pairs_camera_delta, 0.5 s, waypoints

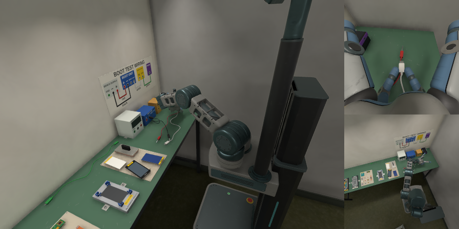R 49 -63 1288, 31 10 95, 60 75 -27, 131, tips 0 -126 136, 126 0 136, 0 24 158, -23 0 159. Base. Camera 635, -9 -87 -49

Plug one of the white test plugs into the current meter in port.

position x=+9 y=-15 z=+24 rotation rx=-0.1 ry=+0.2 rz=+0.1 grip=-3 thumb thumb_x=+0 thumb_y=+0 thumb_z=+0 index index_x=+0 index_y=+0 index_z=+0 middle middle_x=+0 middle_y=-2 middle_z=-1 ring ring_x=+3 ring_y=+0 ring_z=-1
